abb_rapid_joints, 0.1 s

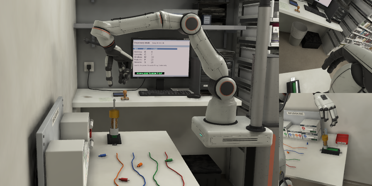R joints -4 25 75 -78 135 83, 585 -75 1186, 0 -2 -100, -65 -76 2, 70, tips 21 21 176, 33 112 178, 9 112 178, -14 57 94, -31 55 85. Torso joints 586. Camera 628 1718 1460, -9 -98 -18, -100 9 1
MoveAbsJ [-4.3,25.0,75.2,-77.8,135.0,83.0], vmax, fine, tool0;
g_MoveTo 69.6;
Set_thumb [21.4,20.9,176.5];
Set_index [33.2,111.5,177.7];
Set_middle [8.6,112.1,177.5];
Set_ring [-14.2,57.1,93.8];
Set_little [-30.6,55.4,84.6];
Set_torso [585.7];

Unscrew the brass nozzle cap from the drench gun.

MoveAbsJ [-4.2,32.6,67.1,-78.8,148.5,88.4], vmax, fine, tool0;
g_MoveTo 69.3;
Set_thumb [21.5,20.7,176.4];
Set_index [33.2,111.0,177.7];
Set_ring [-14.1,57.1,93.0];
Set_little [-30.3,55.4,84.7];
